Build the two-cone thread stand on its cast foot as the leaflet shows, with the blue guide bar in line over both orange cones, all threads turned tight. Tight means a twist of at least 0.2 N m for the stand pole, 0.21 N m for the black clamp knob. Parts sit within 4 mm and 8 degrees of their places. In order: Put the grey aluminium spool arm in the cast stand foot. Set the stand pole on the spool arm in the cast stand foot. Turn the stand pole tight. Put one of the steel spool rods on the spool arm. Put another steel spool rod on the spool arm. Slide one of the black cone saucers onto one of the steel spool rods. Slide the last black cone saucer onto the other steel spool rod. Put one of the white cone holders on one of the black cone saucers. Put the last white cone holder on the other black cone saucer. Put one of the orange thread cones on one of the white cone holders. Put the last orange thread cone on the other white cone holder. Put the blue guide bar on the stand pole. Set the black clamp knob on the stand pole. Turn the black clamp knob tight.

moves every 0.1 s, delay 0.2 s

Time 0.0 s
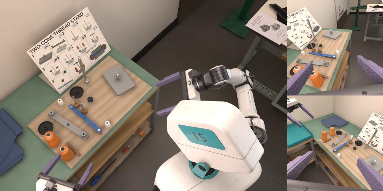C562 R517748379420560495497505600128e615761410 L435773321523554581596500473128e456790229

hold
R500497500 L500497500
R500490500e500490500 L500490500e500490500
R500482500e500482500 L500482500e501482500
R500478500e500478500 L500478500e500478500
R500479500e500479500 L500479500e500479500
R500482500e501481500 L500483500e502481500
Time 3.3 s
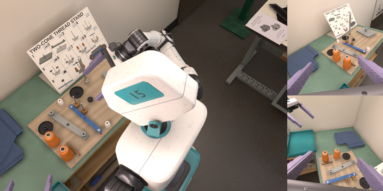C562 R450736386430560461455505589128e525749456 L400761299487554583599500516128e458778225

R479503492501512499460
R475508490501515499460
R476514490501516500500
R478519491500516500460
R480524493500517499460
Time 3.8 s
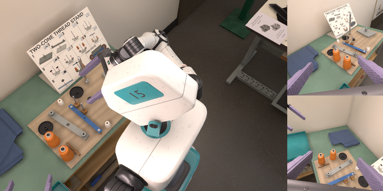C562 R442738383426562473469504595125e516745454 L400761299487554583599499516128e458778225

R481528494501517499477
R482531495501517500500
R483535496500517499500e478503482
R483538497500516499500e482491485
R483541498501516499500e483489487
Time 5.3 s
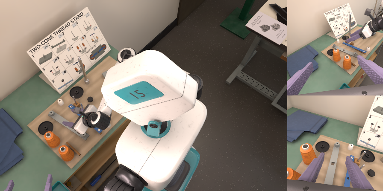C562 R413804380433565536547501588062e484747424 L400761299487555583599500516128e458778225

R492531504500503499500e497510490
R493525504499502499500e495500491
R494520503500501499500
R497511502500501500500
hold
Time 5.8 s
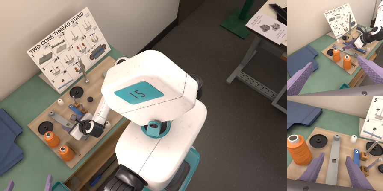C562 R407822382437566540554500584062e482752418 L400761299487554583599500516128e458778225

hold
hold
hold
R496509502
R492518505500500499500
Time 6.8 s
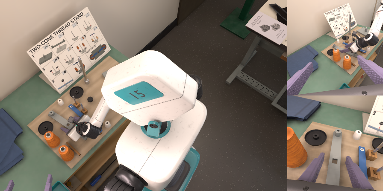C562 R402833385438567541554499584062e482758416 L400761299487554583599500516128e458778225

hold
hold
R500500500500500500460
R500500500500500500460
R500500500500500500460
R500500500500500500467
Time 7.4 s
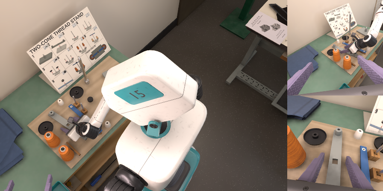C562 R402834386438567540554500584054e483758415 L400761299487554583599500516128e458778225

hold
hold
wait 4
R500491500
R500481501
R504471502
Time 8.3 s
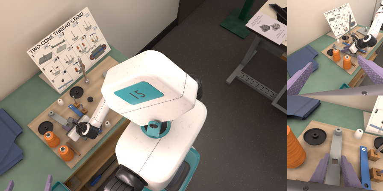C562 R402833385438567540554500584034e483758416 L400761299487554583599499516128e458778225

R510466503500501500500e500479512
R518462508500503500500e503476517
R526461512500504500500e507477521
R532462517500505500500
R535465521500506500500
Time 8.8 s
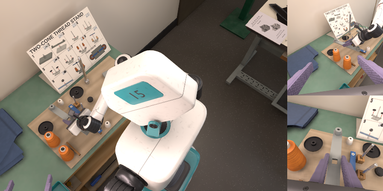C562 R410815389439567542556500583034e484747424 L400761299487554583599499516128e457778225

R536469525500506500500
R538472528501506499500e519481525
R539476532501507499500e520472525
R539480534500507500500e525474524
R538486538500508500500e531483527
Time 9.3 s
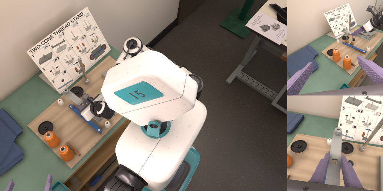C562 R428799401443568547564500577034e492739436 L400761299487554583599499516128e457778225

R537490540500508500500e535492526
R536494542501507500500e539495525
R534498544501507500500e543496524
R532504546500507499500e547500521
R529508546500506500500e551502519
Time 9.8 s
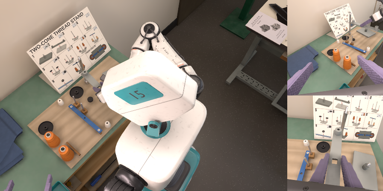C562 R449794425450568554574500567034e515730454 L400761299487554583599500516128e457778225

R526513544501505500500e550504516
R523515542501505500500e544506510
R518519538500504500500e539510506
R513522533500503500500e532511504
R509523525501502500500e519512501 Le499501500
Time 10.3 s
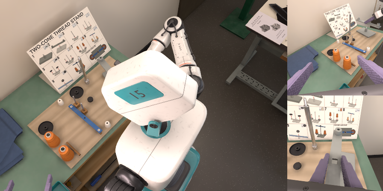C562 R462801449455568559580500560034e542733462 L400761299487554583599499516128e458778225

R506521517501502500500
R503518509
R501515503
R500508500
hold
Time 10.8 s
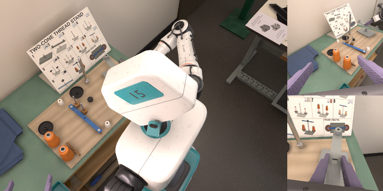C562 R465812457457567560581500558034e547737462 L400761299487554583599500516128e457778225

hold
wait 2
R501500501500501501500
R502502501
R501504500
R500505500
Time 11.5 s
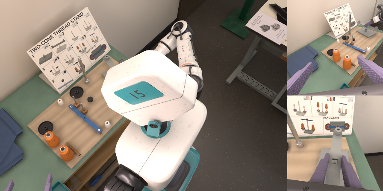C562 R466814458457567561582500558034e547739462 L400761299487554583599500516128e457778225

R500508500
R501511499
R500507499
hold
R500499499
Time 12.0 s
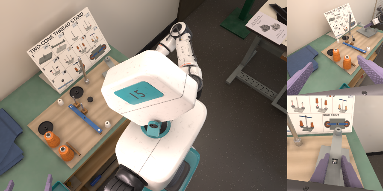C562 R466818458457567561582500557034e546741462 L400761299487554583599500516128e457778225

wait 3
R500499501
R499500501501500500500
R499504501e491497499
R500508500e491495500
R500508500e492495500
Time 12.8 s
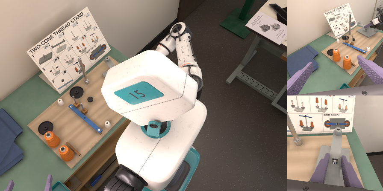C562 R465819458457567561582500557034e544741462 L400761299487554583599500516128e457778225

R500508501e491493500
hold
R500501500
hold
hold
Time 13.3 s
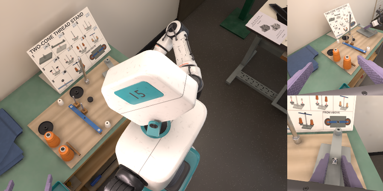C562 R465822458457566561582500557034e541738461 L400761299487554583599500516128e458778225

R500500500
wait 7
R500500500500500500514
hold
hold
hold
hold
hold
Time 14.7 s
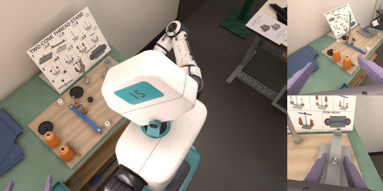C562 R465822458457566561582500557048e541738461 L400761299487554583599500516128e458778225

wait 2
R503491495
R505483489499500499500
R500482478496501497500
R493484469493501495497
R484485464490501493500e469485495 Le500500500
R477484464487501491500e465481492
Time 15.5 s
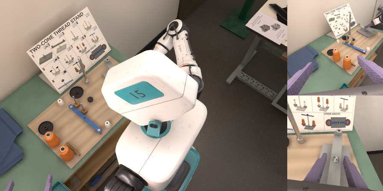C562 R466815451459570559582500557048e538735461 L400761299487554583599500516128e458778225

R471479471486501490500
R467474480485499490500
R466471492485497491500
R466469502486495491500
R468469509487493491500
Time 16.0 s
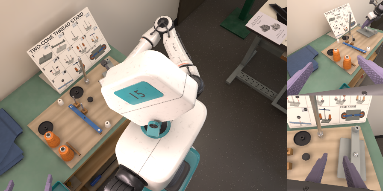C562 R453805436472586542583499556045e525727457 L400761299487554583599500516128e458778225

R470469513488491492500
R472471516490489492500
R475472517492487492500
R477474517493487493500
R479475517494487493500
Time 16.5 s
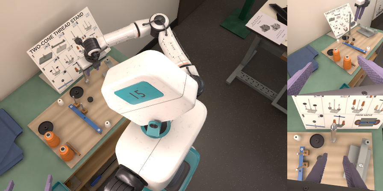C562 R434787442486598515572500570045e515720452 L400761299487555583599500516128e458778225

R481477516495486493500
R483478515496487494500
R486482513497489495500
R489485510498491496500
R494492506499495498500
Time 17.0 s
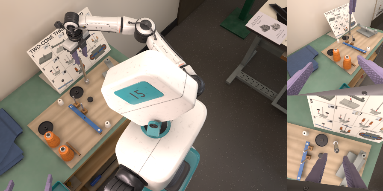C562 R424773450497600501552500585045e498717440 L400761299487555583599500516128e458778225

hold
R500500502
hold
R500502501
R500512501
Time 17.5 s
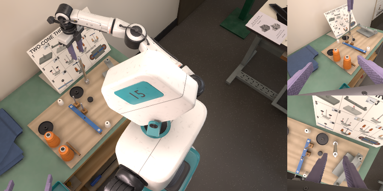C562 R422771452500600499546501589045e493716435 L400761299487554583599500516128e458778225

R500524501
R500532501501500500500
R499535500501500501500
R500532500
R500527501
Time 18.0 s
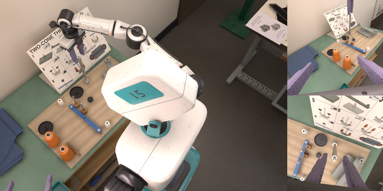C562 R421782452500600501546500589045e496722439 L400761299487554583599500516128e458778225

R500521501
R500516500
R500508500
hold
hold
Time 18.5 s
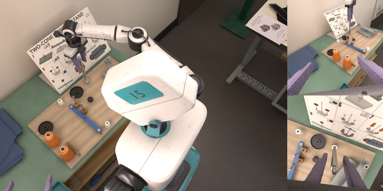C562 R421794452499600501547500588045e496727440 L400761299487554583599500516128e458778225

R500500499500500500460
R499500500500500500460
R500500500500500500460
R500500499500500500465
hold
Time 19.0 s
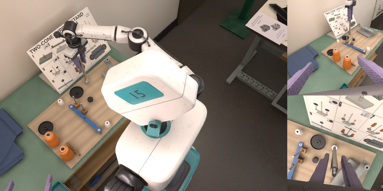C562 R421794452499600501547500588024e496727440 L400761299487554583599500516128e458778225

hold
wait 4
R500491500
R501482500
R506475501
R513471502
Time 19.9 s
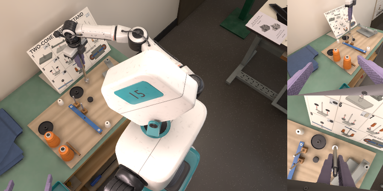C562 R421791452499600501547500588015e496726440 L400761299487554583599499516128e458778225

R524471502500499500500
R535473502
R542476502499499499500
R545478502499499499500e541487520
R545481502
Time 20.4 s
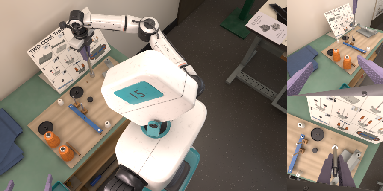C562 R436776453499600501546499589015e512718450 L400761299487554583599499516128e458778225

R545484502499499499500
R541489503499498499500
R537493503
R531500503500499499500
R524506503
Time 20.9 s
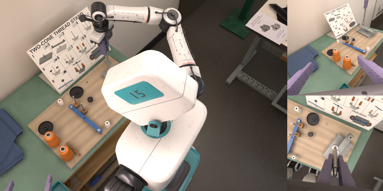C562 R457769455499600501544500590015e530715457 L400761299487554583599499516128e458778225

R514511503499499500500
R505513502499499500500
R501508500
hold
hold
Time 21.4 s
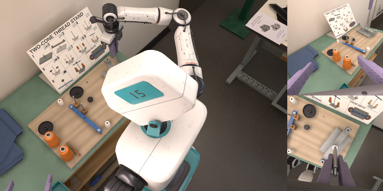C562 R466773456499600500542500591015e541719460 L400761299487554583599499516128e458778225

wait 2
R499501500
R499502500
R500503500
R500504500
R500505500
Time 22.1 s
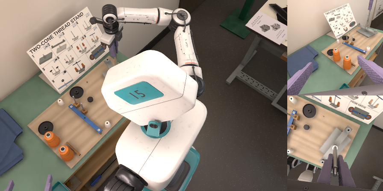C562 R466774456499600500542500591015e541719460 L400761299487554583599500516128e458778225

R500505500
R500503500
hold
hold
R500501500
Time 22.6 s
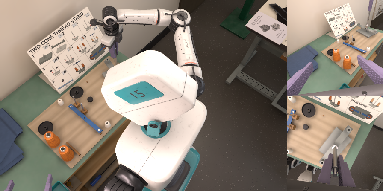C562 R466776456499600500542500591015e541720460 L400761299487554583599500516128e458778225

R500503500
R500503500
R500503500
hold
hold
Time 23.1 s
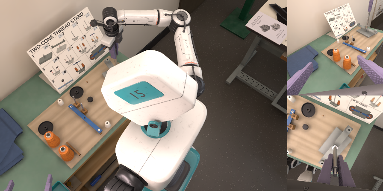C562 R466778456499600500542500591015e541721460 L400761299487554583599500516128e458778225

hold
R499501501500523500500
R499501501500546500500
R499501500500554500500e499495499
R499501500499555500500
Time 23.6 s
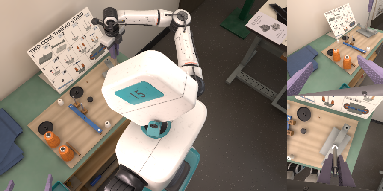C562 R466778456499600500562500578015e541721460 L400761299487554583599500516128e458778225

R498501500499556500500
R498501500499556501500
R498501500499555501500
R498501500499554501500e500495499
R497501500499552501500
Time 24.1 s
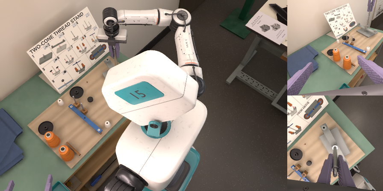C562 R467778456500600501597500475015e541719460 L400761299487554583599500516128e458778225

R497501500500547501510
R497501500500529501500
R497501500500512501500
hold
R499501500
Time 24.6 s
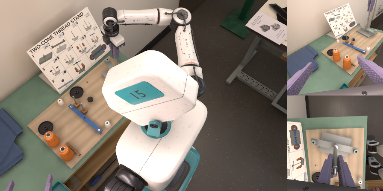C562 R466778456500600501561500421026e541717460 L400761299487554583599500516128e458778225

hold
hold
hold
hold
R500500500500477500500
R500500500500454500500
